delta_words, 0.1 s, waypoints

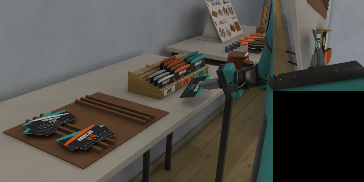R 237 370 1081, -78 34 52, -43 -90 -5, 0. Camera 430, 1 34 94, 100 -2 0

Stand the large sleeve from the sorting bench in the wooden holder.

R up 40 away 60 tipaway 14 ccw 14 tipright 28
